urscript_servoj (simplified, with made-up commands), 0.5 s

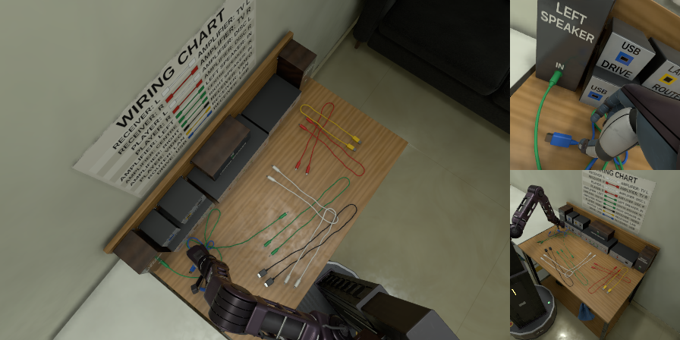R joints 145 44 128 114 -3 -24 -145, 279 -570 56, 26 5 -96, 2 -100 -5, 15, tips 12 20 104, 13 59 105, 5 36 62, -8 34 55, -18 33 50. Torso joints 568. Base. Camera 81 -462 1240, -15 -19 -97, -79 62 0
servoj([2.5347, 0.7739, 2.2406, 1.9818, -0.0461, -0.4272, -2.5319])
rq_move(206)
set_thumb([0.012, 0.020, 0.104])
set_index([0.013, 0.059, 0.105])
set_middle([0.005, 0.036, 0.062])
set_ring([-0.008, 0.034, 0.055])
set_little([-0.018, 0.033, 0.050])
set_torso([0.568])
set_base([0.000, 0.000, 0.0000])

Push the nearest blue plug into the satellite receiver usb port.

servoj([2.8458, 0.9512, 1.9728, 2.0272, -0.5602, -0.6771, -2.3305])
set_thumb([0.012, 0.020, 0.105])
set_index([0.013, 0.058, 0.105])
set_ring([-0.008, 0.034, 0.056])
set_little([-0.017, 0.033, 0.050])
